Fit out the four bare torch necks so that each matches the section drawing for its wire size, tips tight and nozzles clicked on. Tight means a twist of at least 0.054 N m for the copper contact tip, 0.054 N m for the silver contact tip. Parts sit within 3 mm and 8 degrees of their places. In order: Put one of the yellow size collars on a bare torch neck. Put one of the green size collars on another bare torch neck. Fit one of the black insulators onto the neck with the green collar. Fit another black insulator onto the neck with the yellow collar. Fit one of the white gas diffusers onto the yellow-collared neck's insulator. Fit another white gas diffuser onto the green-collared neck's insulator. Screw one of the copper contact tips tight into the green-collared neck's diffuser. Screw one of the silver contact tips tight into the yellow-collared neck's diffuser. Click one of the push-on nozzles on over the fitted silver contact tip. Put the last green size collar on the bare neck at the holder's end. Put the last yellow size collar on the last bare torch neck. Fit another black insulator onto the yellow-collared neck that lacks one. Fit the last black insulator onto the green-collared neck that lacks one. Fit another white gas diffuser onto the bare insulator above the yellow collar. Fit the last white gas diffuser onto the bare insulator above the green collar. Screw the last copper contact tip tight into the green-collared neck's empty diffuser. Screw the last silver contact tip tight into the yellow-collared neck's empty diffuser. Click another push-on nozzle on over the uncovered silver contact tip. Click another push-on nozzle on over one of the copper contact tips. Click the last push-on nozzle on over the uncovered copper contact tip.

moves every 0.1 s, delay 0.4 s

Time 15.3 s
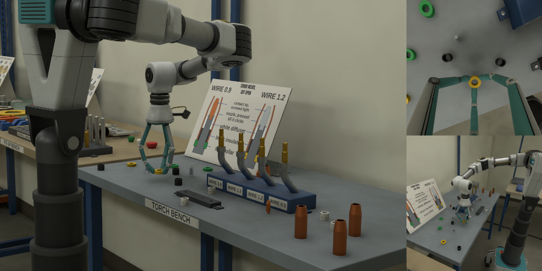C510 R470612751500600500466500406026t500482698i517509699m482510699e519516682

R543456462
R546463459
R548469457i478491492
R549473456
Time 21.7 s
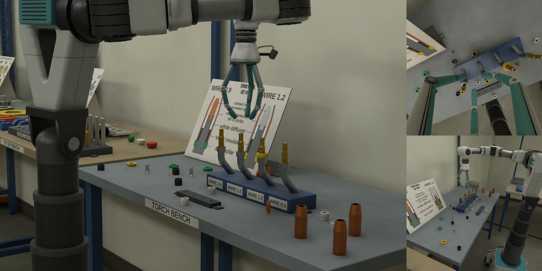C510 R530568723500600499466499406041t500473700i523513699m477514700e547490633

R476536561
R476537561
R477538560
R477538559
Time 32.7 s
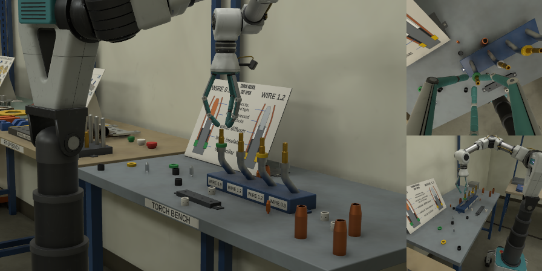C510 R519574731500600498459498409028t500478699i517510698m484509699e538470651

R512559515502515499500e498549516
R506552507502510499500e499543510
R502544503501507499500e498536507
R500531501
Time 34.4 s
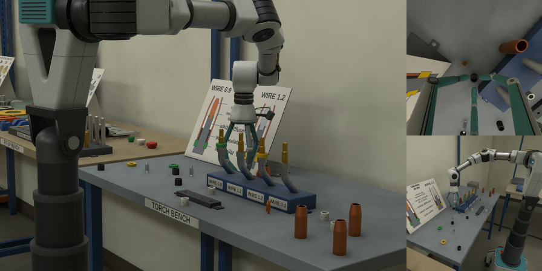C510 R533613747500600500430500429032t500478699i519511700m481511700e533499668

hold
hold
Rt500502500i497498500m502499500
Rt500505500i495497500m504497500
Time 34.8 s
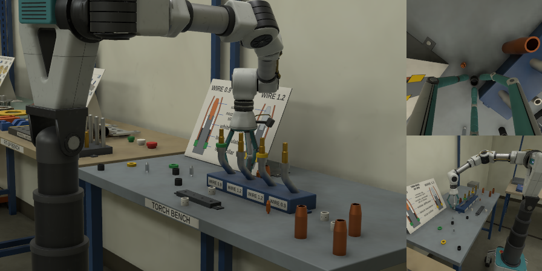C510 R533618747500600500430500429032t500478699i519511700m481511700e532503669

hold
Rt500505500i495497500m504498500
Rt500505500i495497500m504498500
Rt500505500i499500500m505498500
Rt500503499i495497498m505497498
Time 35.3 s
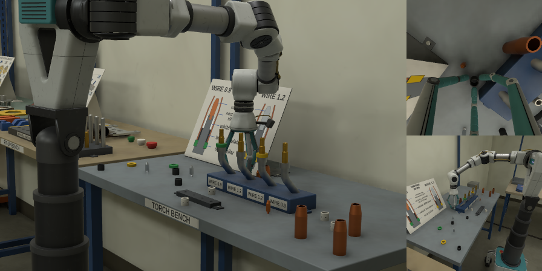C510 R533619747500600500430500429027t500480699i516510700m483510700e532503669

Rt500508497i488493495m512493495
Rt500511496i483490493m515490493
Rt500509497i487493495m512493496
Rt500508497m511493496
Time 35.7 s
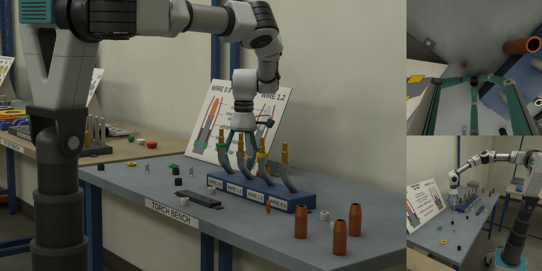C510 R533618747500600500430500429020t500484700i513508700m485509700e532503669

hold
hold
R498490500
R498479499
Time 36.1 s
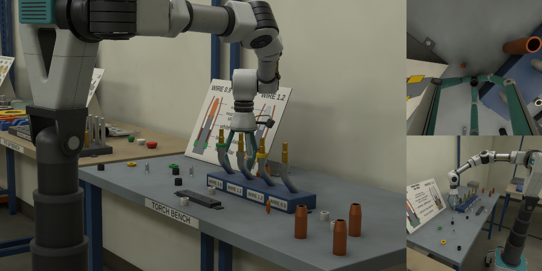C510 R533618747500600500430500429017t500485699i513507699m487508699e532503669

R497460498
R495446494
R489434489
R483430481
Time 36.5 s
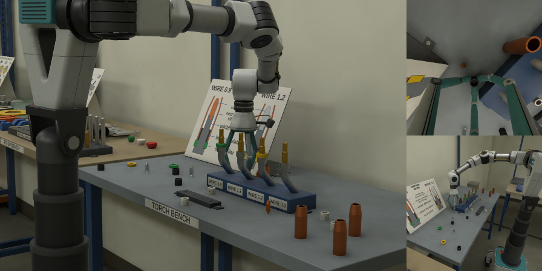C510 R533618747500600500430500429017t500485699i513507699m487508699e532503668

R476430474t500509497i486493494m512492495e509450470
R473435469t500510497i484492494m514491495
R472444468t500511496i483491493m515490493
R473454470t500512496i482491493m517490493
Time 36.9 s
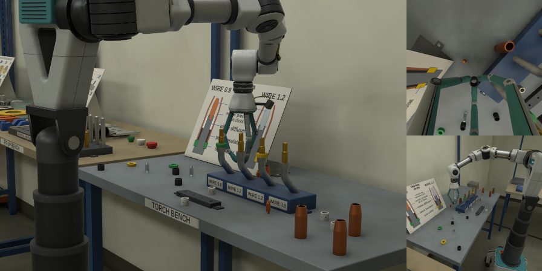C510 R531601746500600500430500429017t500485699i513507699m487508699e535491664

R476466474
R480477479
R487491486t500510497i485492494m514492495
R492502493t500508498i488494496m511493496
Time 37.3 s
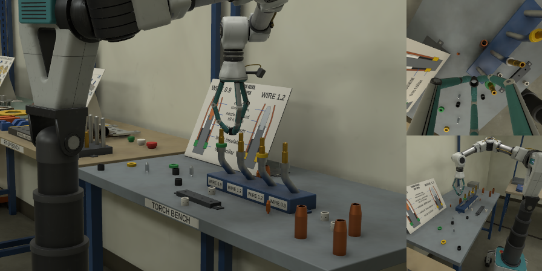C510 R523578736501600501430501429017t500485699i512507699m486507699e538474653

R496505497
hold
R498500500
hold
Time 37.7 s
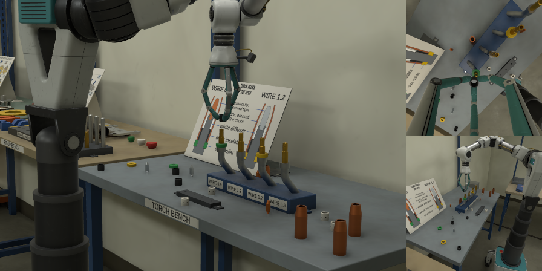C510 R516569728500600501430501429017t500485699i512507699m487508699e539467646

hold
hold
hold
R498505500
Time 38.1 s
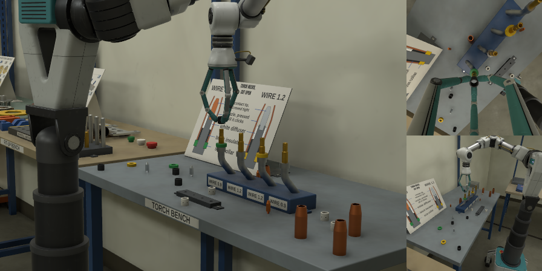C510 R516570727500600500430500429017t500485699i512507699m486507699e539468646

R499510500
R499516500
R499518500
R498519500
R498519500
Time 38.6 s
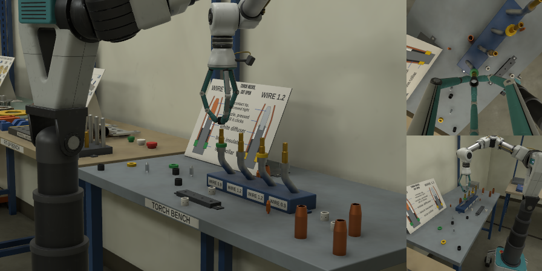C510 R515572727500600500430500429017t500485699i512507699m486507699e539468647

R498519500e501508503
R499518500
R499513500
R499508500t500506498i491495497m509495497
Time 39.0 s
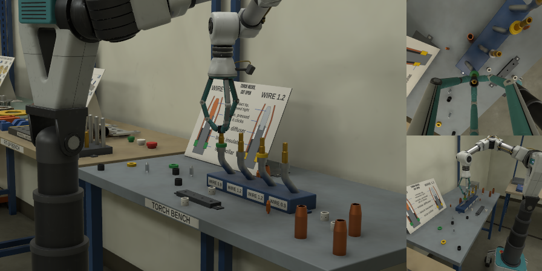C510 R516578727500600500430500429017t500485699i512507699m486507699e539471648

R499504500t500502499i497498499m503498499
Rt500499500i501500500m499500500
Rt500499500i501501500m499500500
Rt500498500i501501500m498501500
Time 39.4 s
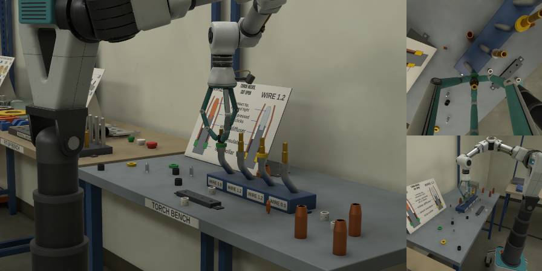C510 R516584727500600500430500429017t500485699i513508699m486508699e539474650

Rt500497500i502501500m498501500
Rt500496500i503502500m497502500
Ri504502500
hold
hold
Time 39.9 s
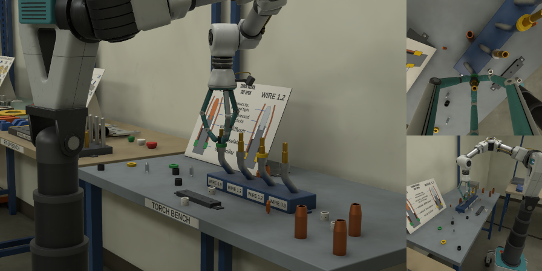C510 R516585727500600500430500429022t500483699i515509700m484509699e539475650

hold
Rt500499501
hold
hold
hold
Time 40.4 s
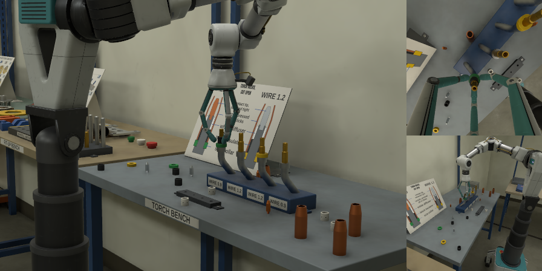C510 R516585727500600500430500429030t500478700i519511700m482510700e540475650

R498490500t500499500i501500500m499501500
R497480500
R495468504
R491463509
R482469522500499500500
R473482533500498500500
R464500545e478504546
R459515552500498500500
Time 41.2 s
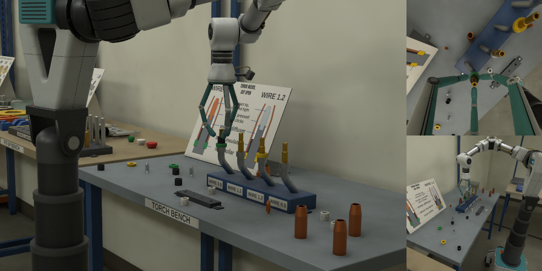C510 R515580727500600500430500429032t500477700i519511700m481511700e539472649

R456528555500497500500
R456535554500497500500
R458540551501497500500
R461544548501497499500
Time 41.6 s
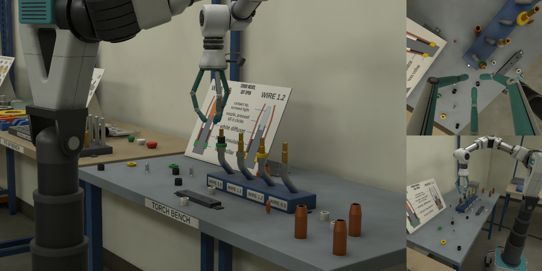C510 R508572738500600500431500428032t500477700i520511700m481511700e534470658

R466548542501497499500
R472549534
R480546524502498500500
R488541514
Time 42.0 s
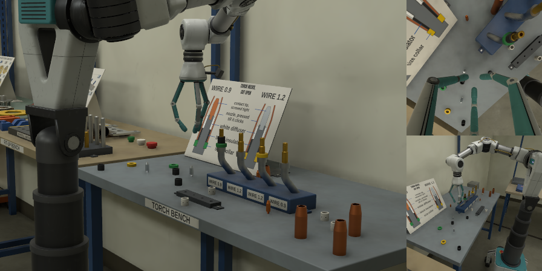C510 R493584757499600499433499426032t500477700i520511700m481511700e522480679

R494531506
R497521502
R498511500
hold
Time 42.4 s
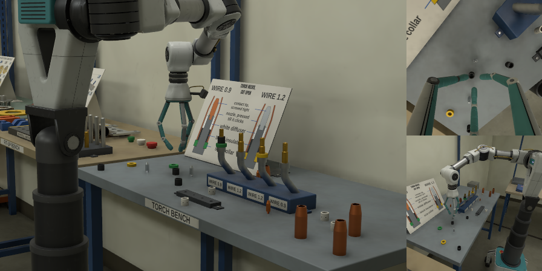C510 R482601770500600499436499424032t500477700i520511700m481511700e509495692

hold
R499499500
hold
hold
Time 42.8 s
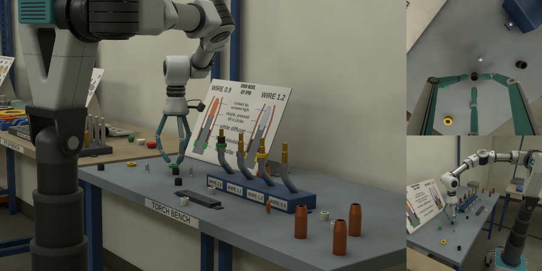C510 R481611772500600500436500423032t500477700i520511700m481511700e507501694

hold
R499504500
R499510499
R499515499
R499516500
R499513500
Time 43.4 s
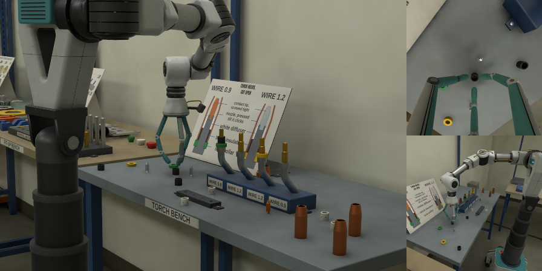C510 R481611772500600500436500423032t500477700i520511700m481511700e507501694

R499509499
R499505499
hold
hold
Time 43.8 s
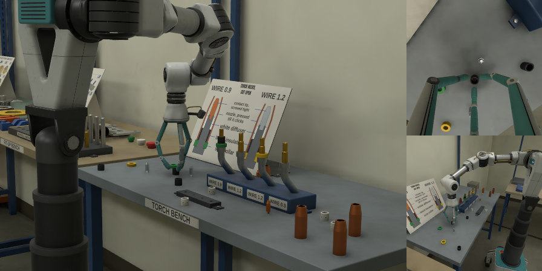C510 R481616772500600500436500423032t500477700i520511700m481511700e506504694

Rt500504500i497499500m503498500
Rt500506500i495497500m505497500
Rt500506500
Rt500506500i495497500m505497500
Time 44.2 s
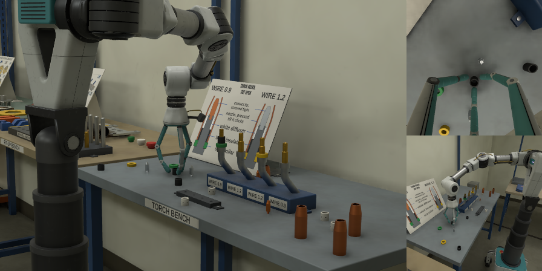C510 R481618772500600500436500423032t500477700i520511700m481511700e505506695

Rt500506500i495497500m505497500
Rt500502499i498499499m501499499
Rt500506497i492496497m507496497
R499499500t500511495i486492494m514492494
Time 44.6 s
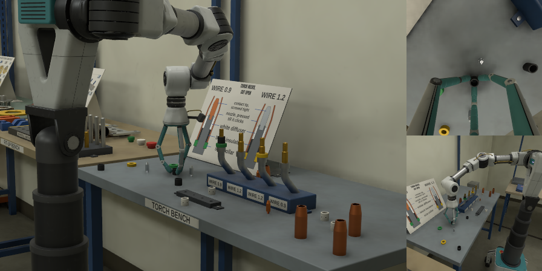C510 R481618772500600500436500423021t500483700i515508700m485509700e505506695

Rt500515495i482489493m519489493
Rt500513496
Ri482489493
Rm517489493
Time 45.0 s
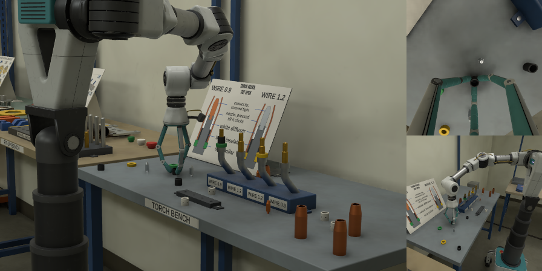C510 R481618772500600500436500423018t500486699i513508700m486508699e505506695

hold
hold
R498490500
R499479499
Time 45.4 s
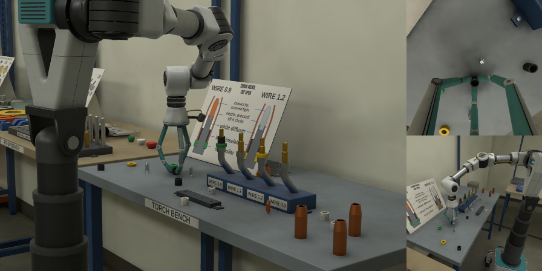C510 R481618772500600500436500423016t500486699i513507699m487508699e505506695

R502462496e509471496
R505449491e515463491
R513439482
R519436471
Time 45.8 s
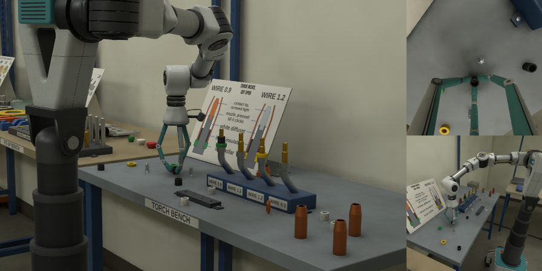C510 R481617772500600500436500423016t500486699i513507699m487508699e505506695

R528440461499500500500
R533447454i482491493
R537455448
R539461445e536469444
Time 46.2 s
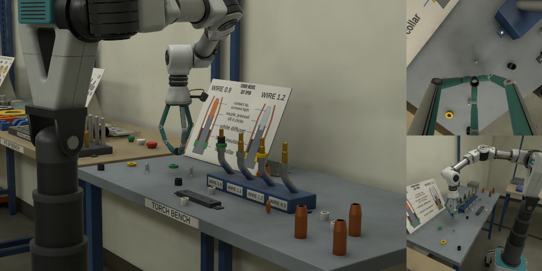C510 R484599768500600501436501423016t500486699i513507699m487508699e511493691

R541467442e533473441
R541470441
R542472441
R542473441
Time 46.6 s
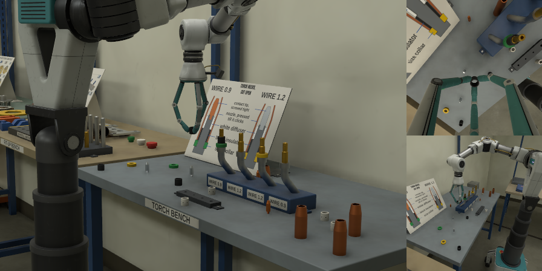C510 R497581751500600501436501423016t500486699i513508699m487508699e525477675

R542474440
R542475440e516493430
R543478440e512497430
R542483441e508501431
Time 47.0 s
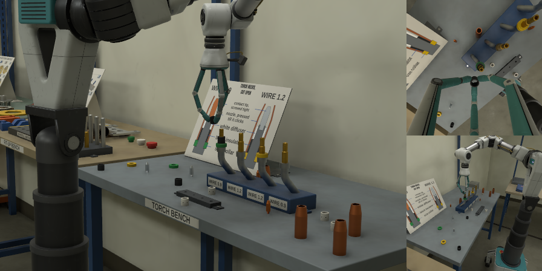C510 R512570730500600501436501423016t500486699i513508699m487508699e536468653

R539492445
R533502452e506521445
R525514464i482490492e506526461
R517523476e505524475
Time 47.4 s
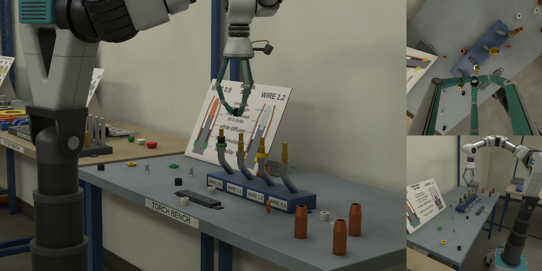C510 R528562709500600501436501423016t500486699i513508699m487508699e543465627

R508523488e503515489
R502519495
R499510499m518491493
hold
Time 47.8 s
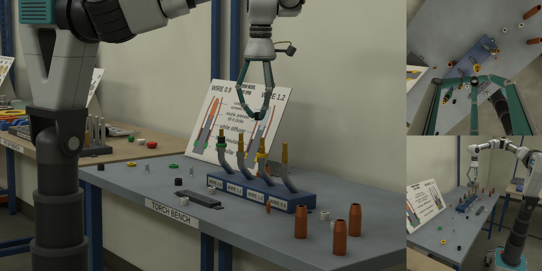C510 R540564692500600501436500423016t500486699i513508699m487508699e545471607

hold
hold
hold
hold
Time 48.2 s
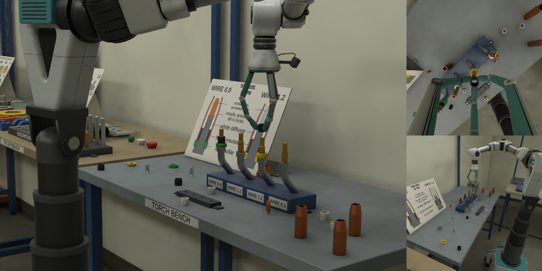C510 R542570690500600500436500423016t500486699i513508699m487508699e546474605

hold
R499504501
R499510501
R499515501
R499517500
R498518500t500512496m518489492
R498519500
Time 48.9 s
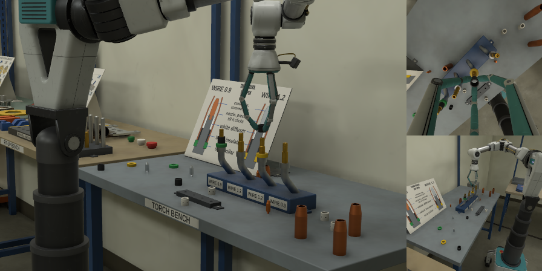C510 R542571690500600500436500423016t500486699i513507699m487508699e546475605

R498519500
R498518500
R498514500
R499509500t500509498i486492495m514493495
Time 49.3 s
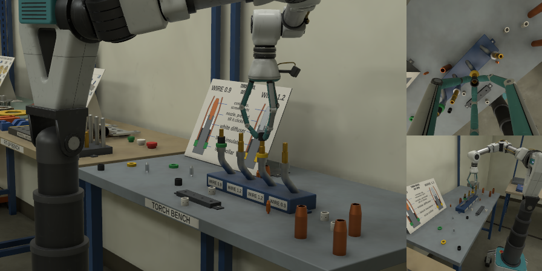C510 R542577690500600500436500423016t500486699i513507699m487508699e547477606

Rt500503499i495497498m505497498
Rt500499500i500501500m499500500
Ri501501500m499500500
Rt500498500i501501500m499501500
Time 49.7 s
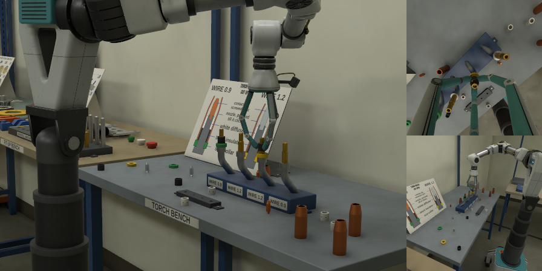C510 R542584691500600500436500423016t500486699i513507699m487508699e547480608

Rt500498500i502501500m498501500
Rt500495500i504502500m496502500
hold
Rt500497500m498501500
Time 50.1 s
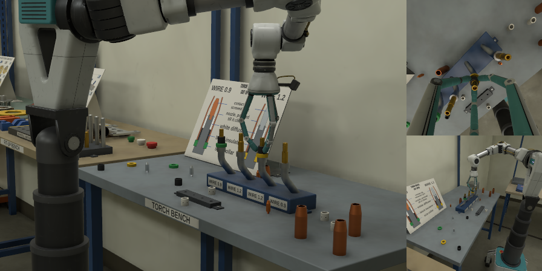C510 R542585691500600500436500423020t500485699i514508699m485509699e548481608

hold
Rt500499500
hold
hold
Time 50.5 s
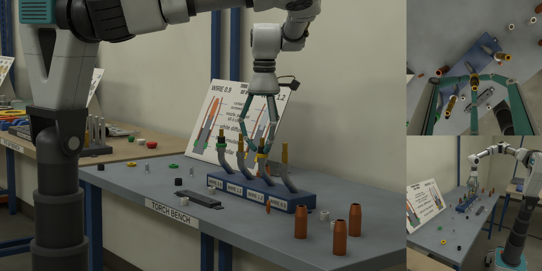C510 R542585691500600500436500423028t500480699i518510699m482510700e548481608

R498491500
R498481500e498491495
R499467498
R502459494
R511460485
R521468474
R531481461
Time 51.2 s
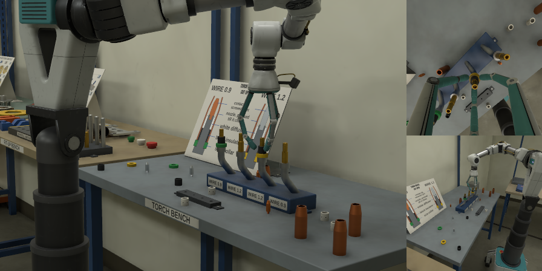C510 R542582691500600500436500423030t500478699i519511700m481511700e547479607

R539494451
R543506446
R544516445
R542527448
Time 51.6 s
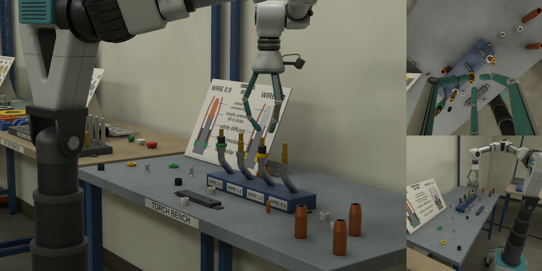C510 R546569686500600500436500423030t500478699i519511700m481511700e546476599

R538536452
R532547460e493526477
R526556467e496526485
R518559477e500522496
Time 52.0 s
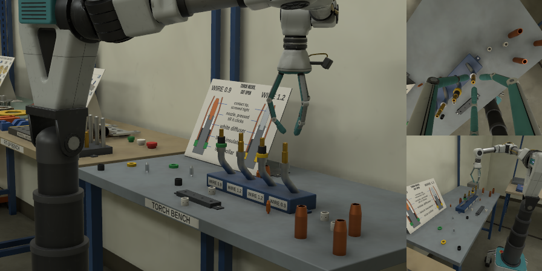C510 R561570668500600501436500423030t500478699i519511700m481511700e542482582

R511558485e502516503
R505550492
R502541496
R500529498
